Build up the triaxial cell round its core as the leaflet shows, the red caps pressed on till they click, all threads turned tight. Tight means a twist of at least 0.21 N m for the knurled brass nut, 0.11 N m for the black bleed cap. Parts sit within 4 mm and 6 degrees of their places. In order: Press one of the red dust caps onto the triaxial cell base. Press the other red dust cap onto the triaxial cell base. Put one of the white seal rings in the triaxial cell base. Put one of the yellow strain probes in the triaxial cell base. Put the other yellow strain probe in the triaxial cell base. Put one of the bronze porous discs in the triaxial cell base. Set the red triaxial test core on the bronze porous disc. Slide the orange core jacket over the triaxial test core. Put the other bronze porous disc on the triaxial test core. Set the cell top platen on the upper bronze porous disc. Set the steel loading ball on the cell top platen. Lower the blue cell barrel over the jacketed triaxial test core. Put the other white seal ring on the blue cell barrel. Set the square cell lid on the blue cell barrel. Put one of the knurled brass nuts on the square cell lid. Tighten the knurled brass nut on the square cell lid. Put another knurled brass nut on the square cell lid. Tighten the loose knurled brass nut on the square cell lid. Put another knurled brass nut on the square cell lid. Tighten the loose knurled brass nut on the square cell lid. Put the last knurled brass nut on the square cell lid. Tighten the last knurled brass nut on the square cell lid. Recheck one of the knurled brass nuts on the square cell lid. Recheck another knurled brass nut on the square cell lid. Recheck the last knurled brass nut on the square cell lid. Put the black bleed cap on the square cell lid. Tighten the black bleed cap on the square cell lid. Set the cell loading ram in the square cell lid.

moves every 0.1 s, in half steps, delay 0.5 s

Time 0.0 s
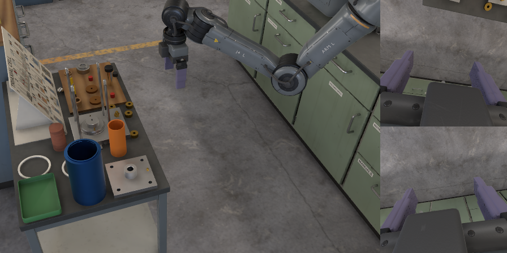C542 R491688640500600500465500594094e538589688 L496703533500600500464500593094e576679507

hold
B500499502
B499498509
B497496518
B496493527
B495491536
B495489544
B494488551
B493486557
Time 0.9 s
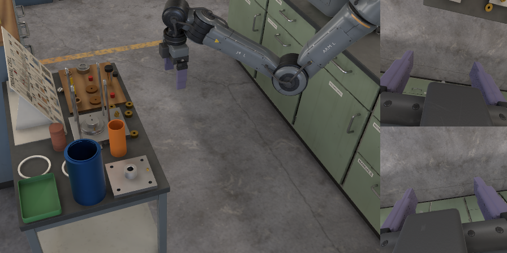C542 R489688638500600500463500593094e536589687 L496703531500600500463500593094e577679507

B492484564
B491483569
B491482573
B491481576
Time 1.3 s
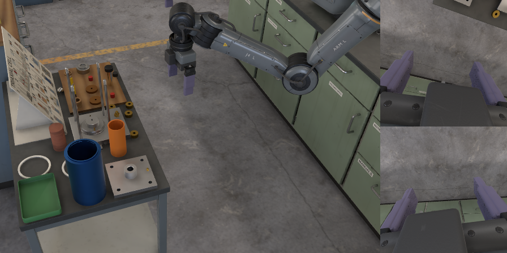C542 R481688629500600500452500588094e523589683 L501703523500600500452500588094e583679508

B491480578
B490480579
B490480580
B491480579
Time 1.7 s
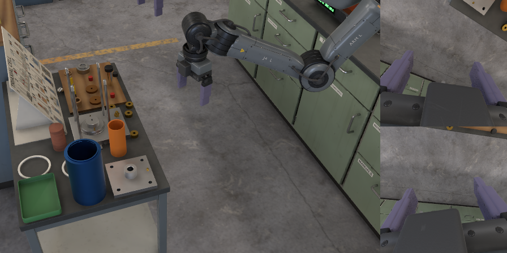C542 R471688610500600500436500577094e502589672 L511703510500600500435500576094e594679512

B491481577
B491481574
B491482570
B492484565
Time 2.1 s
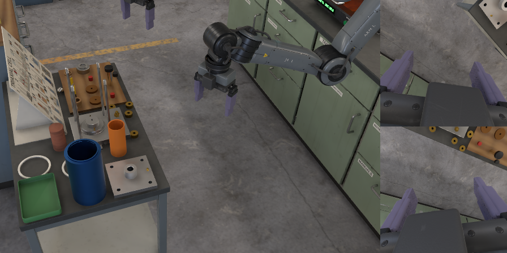C542 R463688582500600500417500556094e473589648 L529703497500600500417500556094e610679522

B493486560
B493487553
B494488546
B495490538
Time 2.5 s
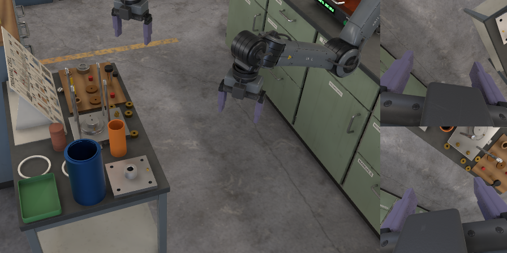C542 R462688557500600500407500536094e457589624 L546703490500600500406500535094e618679533

B496493530
B497495522
B499497513
hold
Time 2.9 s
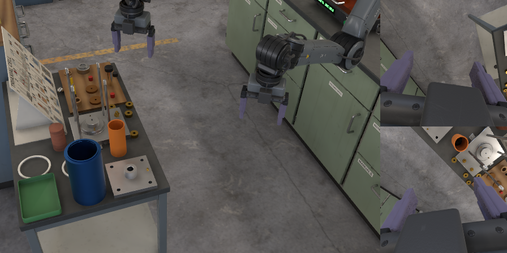C542 R465688539500600500402500520094e449589604 L559703487500600500402500519094e624679542

hold
hold
hold
hold
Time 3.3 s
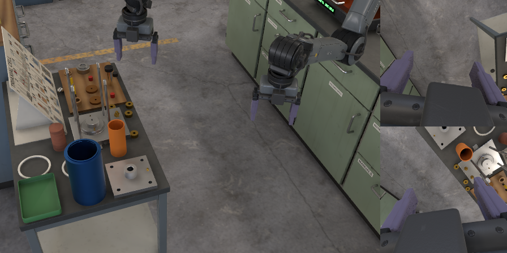C542 R467688532500600500401500513094e447589595 L565703486500600500401500512094e625679546

hold
R501502497
R506504493497498499500
R510506487494494496500
R514508481491492495500
R519510474489490494500
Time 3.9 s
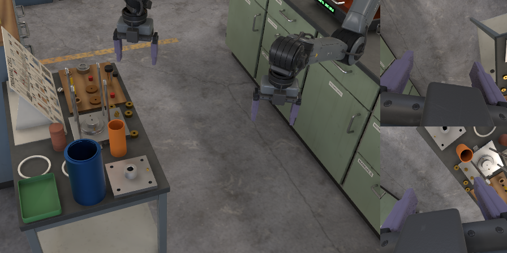C542 R467688532500600500401500513094e447589595 L564703486500600500401500512094e625679545

R524512470486488493500e495532509
R528512464483486492500e494542511
R531512456479484492500e496548511
R533510451476482491500e498550510
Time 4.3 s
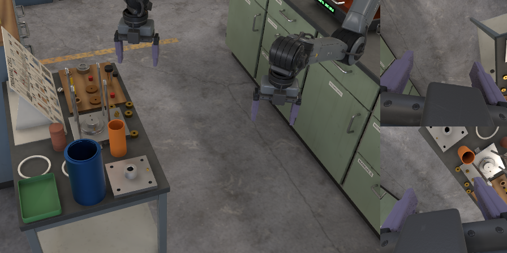C542 R469689530502600497400502510094e447591596 L565703486500600500401500512094e625679545

R535508446475482491500e495552509
R538506442471484493500e500556511
R537502439468486492500e503564516
R535496435465486493500e507570517
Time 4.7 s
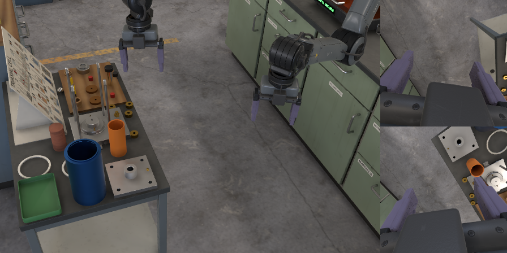C542 R475692523508599486400508499094e446600598 L565703486500600500401500512094e625679545

R533492434463488496500e510572518
R527486432461490499500e513572520
R518482431459494500500e520578522
R510478437460498502500e526582526
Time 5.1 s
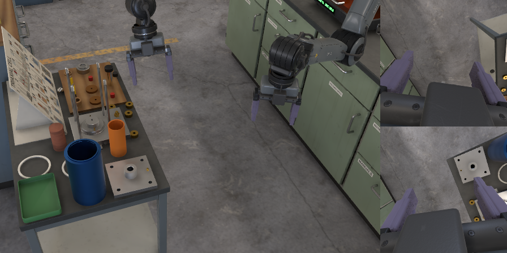C542 R483693511518593468402513484094e445612600 L564703486500600500401500512094e625679545

R498474440459502507500e532584528
R486474447460506508500e540584527
R474474455463512509500e546584530
R460476463466518512500e554584529
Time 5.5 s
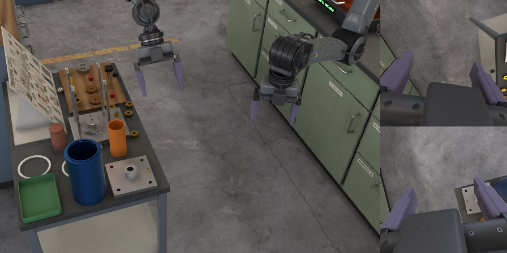C542 R489691498523582448404510473094e447624603 L565703486500600500401500512094e625679545

R448482475471524514500e560582529
R436490488477528517500e567578530
R425500502483532516500e574574531
R416510518490536517500e581570531
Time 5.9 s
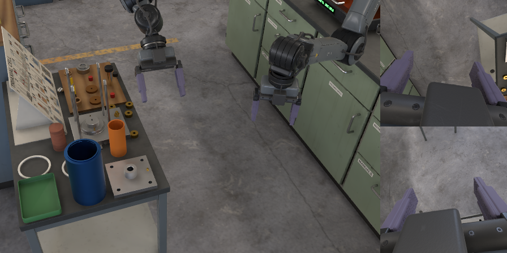C542 R489686484520564426404498472094e454642609 L565703486500600500401500512094e625679545

R412524538496538517500e587566530
R413538555504540514500e593562530
R416554573512540512500e599554527
R423566590517540510500e602546526
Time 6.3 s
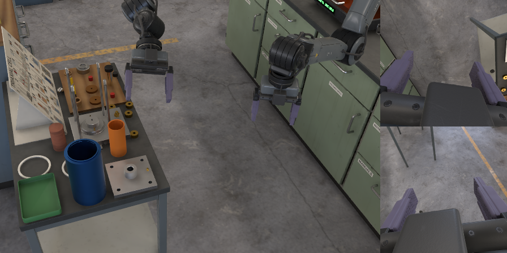C542 R478682478501547412402483490094e466660615 L565703486500600500401500512094e625679545

R433580607524540505500e605540522
R442594625530542498500e607532517
R438618659536556482500e606524509
R428636696532586458500e578518495
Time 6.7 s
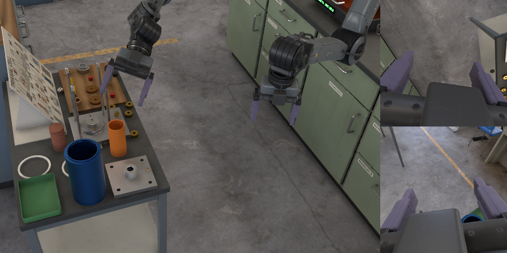C542 R456688488467543416407470521094e490677623 L565703486500600500401500512094e625679545

R425620706512614442500e537516480
R430578687489628448500e506512473
R439540668475632463500e493508473
R454518661469630474500e494506476
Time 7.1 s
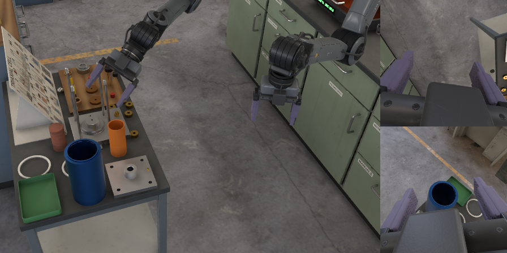C542 R441708513444557441417463543094e514684628 L565703486500600500401500512094e625679545

R470510654466626482500e499506478
R487508638470612485500e502506480
R501510634479590481500e502506484
R520516648492560477500
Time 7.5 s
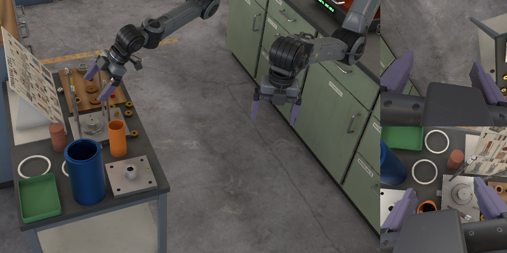C542 R427729551443581488457483589094e520686624 L565703486500600500401500512094e625679545

R509506527504498500508 B500500500
hold
hold
hold
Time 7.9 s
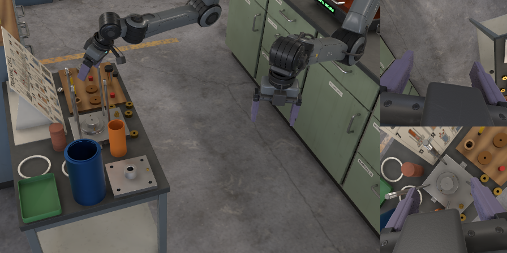C542 R418731576458590509542510590082e521689615 L564702484500600499401500512094e625679545

hold
R508500525507502497510
R507488521507502497508
R508466523
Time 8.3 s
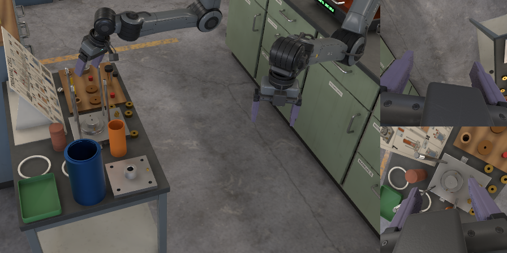C542 R417730577460591507551516585085e521690610 L564703484500600500401500512094e625679545

R507442525
R505438526
R501450523507502497500
R496474502
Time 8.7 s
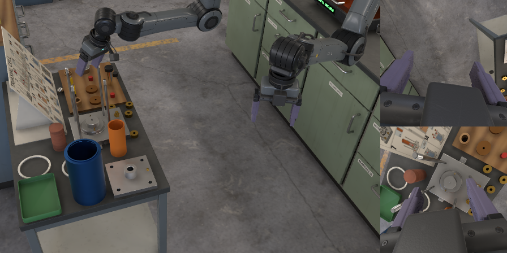C542 R418730578461592508551515585072e521690611 L564703485500600500401500512094e625679545

hold
hold
hold
hold
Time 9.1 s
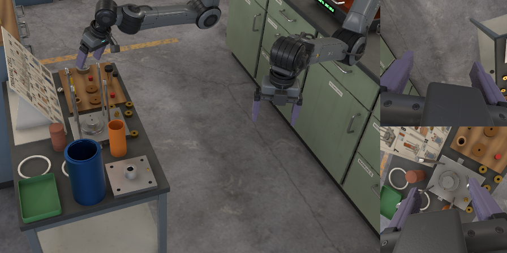C542 R419721582461592510552513584079e518688616 L565704486500600501401500512094e625679545

hold
R499500498
hold
hold
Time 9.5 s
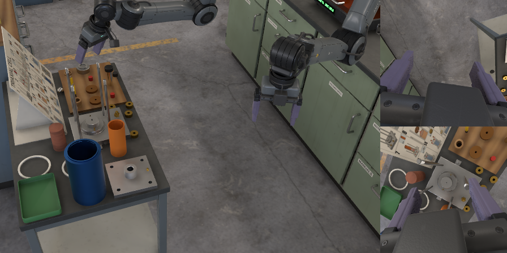C542 R419719582462592510552512584079e517688616 L565703486500600500401500512094e625679545

hold
R500482504
R503470512500500500496
R506488530
R510520548501502497469
R514548564501504497500
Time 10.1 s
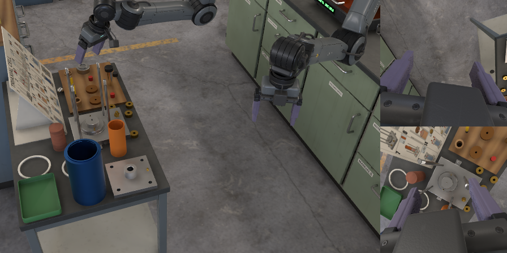C542 R419719581462592510552512584079e516688616 L565703486500600500401500512094e625679545

R516564574501506497462
R522578571503508497500
R520586561505508496500
R519594549505508496500
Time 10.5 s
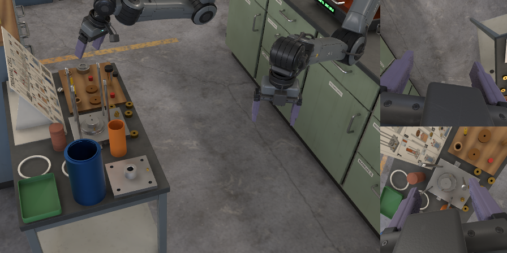C542 R419716586462592511552512584077e520688617 L565703486500600500401500512094e625679545

R519598540506510498500
R521600534506508498500
R520602533507506495500
R522602530507504497500e498500496
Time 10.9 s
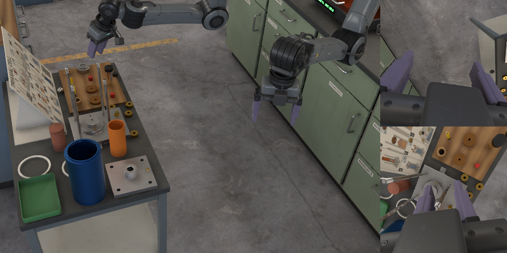C542 R423731601466593514557509582032e530690611 L565703486500600500401500512094e625679545

R520598531506504498500e495500498
R520594531504502498500
R515584526
R512562519
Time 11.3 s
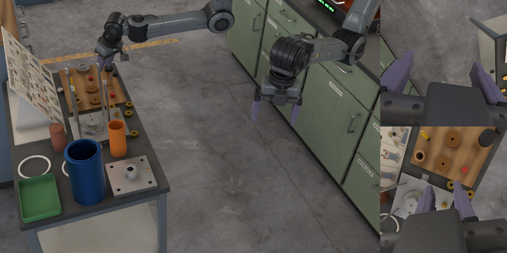C542 R427753610469593519562504579032e533691607 L565703486500600500401500512094e625679545

R508542514
R502520506
hold
R502500499
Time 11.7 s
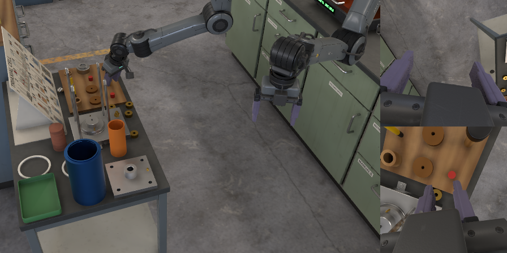C542 R431773616472593523564500577032e531691607 L565703486500600500401500512094e625679545

hold
hold
hold
hold
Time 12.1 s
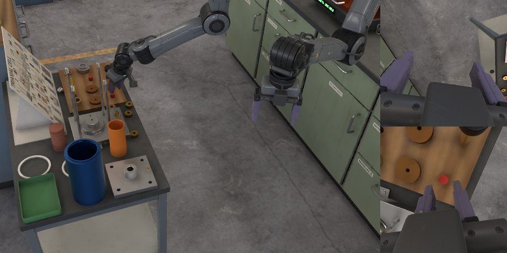C542 R433783619471593523563500577032e529691606 L565703486500600500401500512094e625679545

hold
hold
R495516504
R491532508503500501500
R487534510
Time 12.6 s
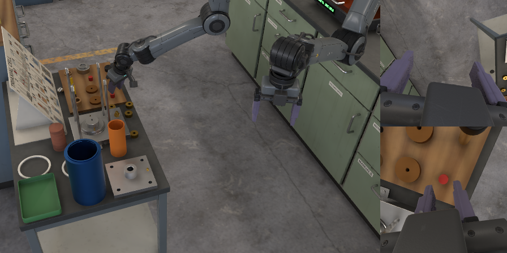C542 R433783619471593523563500577032e529691606 L565703486500600500401500512094e625679545

R488530507500500500478
R492526508
R494522507
R497512503
R500504500
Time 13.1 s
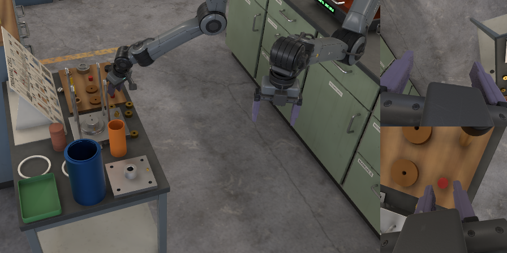C542 R431788621471593524563499577032e525691605 L565703486500600500401500512094e625679545

hold
hold
hold
hold
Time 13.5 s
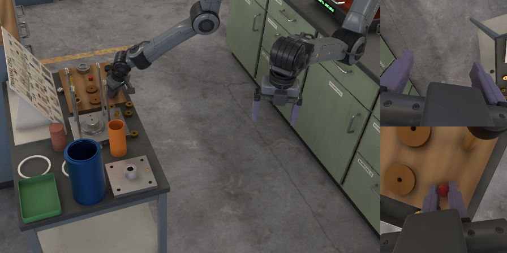C542 R430793622471593524564500577018e520690605 L565703486500600500401500512094e625679545

R508484492
R515462480497502499500
R525452457491508495500
R530452433488516492500
R527464415492520497500
R518480405499518503500
R512490410508514503500
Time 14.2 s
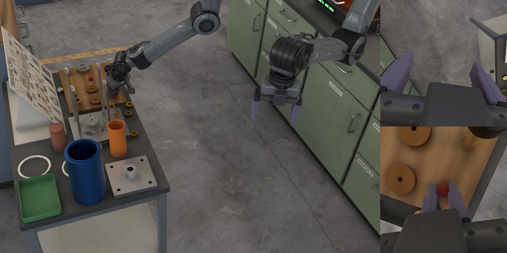C542 R431790621471593524564500577018e524691605 L565703486500600500401500512094e625679545

R507496421512510503500
R503498442510504502500
R501500461 L500500500
R500502480
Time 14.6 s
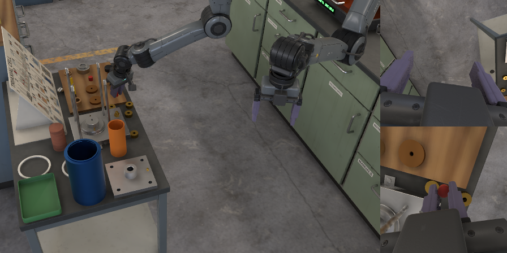C542 R436782608476595521571503570018e531691600 L565703486500600500401500512094e625679545

hold
hold
hold
R500510500
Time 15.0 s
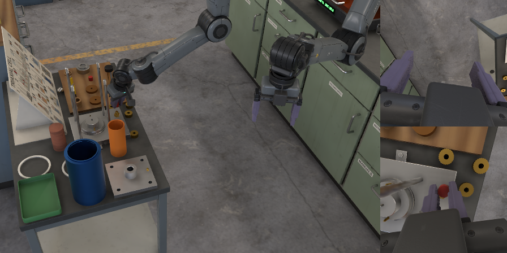C542 R438780591475593528576500565018e528691595 L565703485500600500401500512094e625679545

R500520500
R501522497
R501520497
R502518499
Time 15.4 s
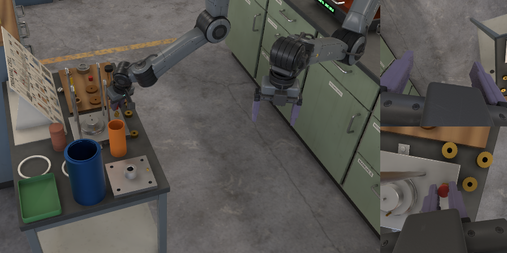C542 R438781588475593529576500565018e527691593 L565703486500600500401500512094e625679545

R498518501
R498516501
R500514500
R498514501
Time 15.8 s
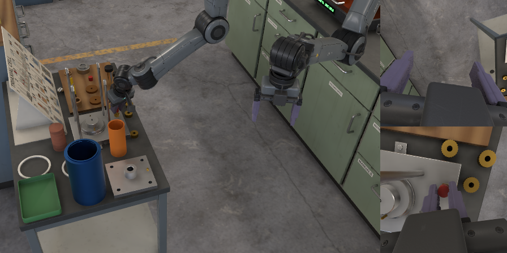C542 R439785588476593529576500565018e526691592 L565703486500600500401500512094e625679545

hold
hold
R500504500
R500496500
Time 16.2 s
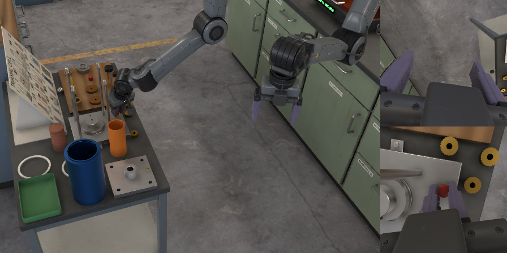C542 R439787588476592529576500565018e525691591 L565703486500600500401500512094e625679545

R500494500
hold
hold
R500500500
hold
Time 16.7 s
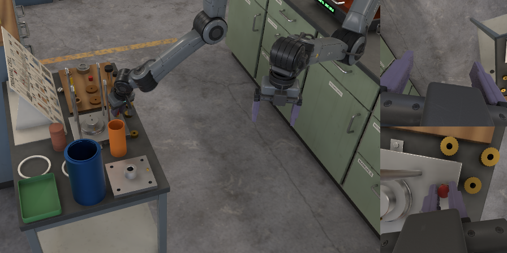C542 R439787588475593529576500565018e525691591 L565704486500600500401500512094e625679545

hold
hold
R500500500500500500510
R500500500500500500509
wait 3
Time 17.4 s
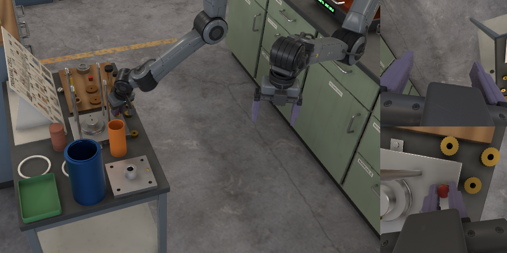C542 R439787588475593529576500565018e525691591 L565703486500600500401500512094e625679545

hold
R500498500
R500480504
R499454509
R497438529
R497432554
R490434572500500500500
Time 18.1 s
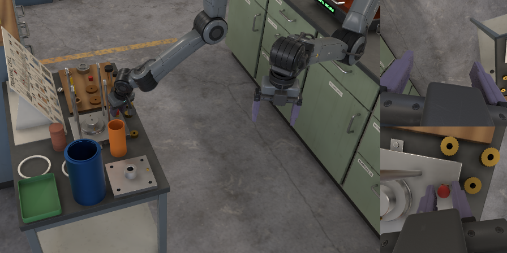C542 R439787588475593529576500565027e525691591 L565703486500600500401500512094e625679545

R482440580498500501500
R468446579
R458450579499500503500
R451450578499498503500
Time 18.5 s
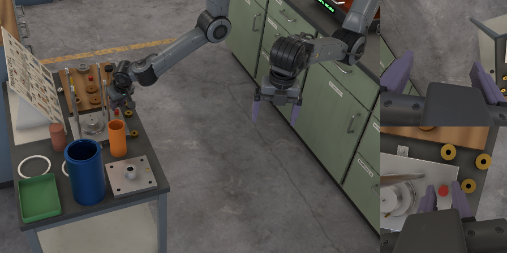C542 R438777592475593528576500565027e530691597 L565703485500600500401500512094e625679545

R450452576499498503503
R449452574499494503500
R450454571500490500505
R449454574502488499500
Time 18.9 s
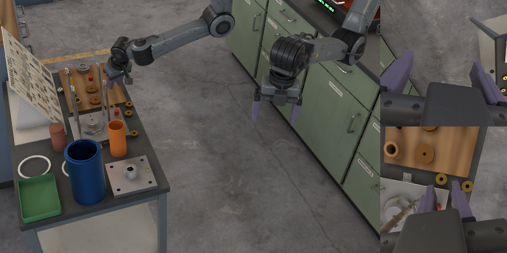C542 R433764609475593527576501565027e531691604 L565703486500600500401500512094e625679545

R449454574503486497500
R451456569503486497500
R455460563502488499500
R466470547502492499500
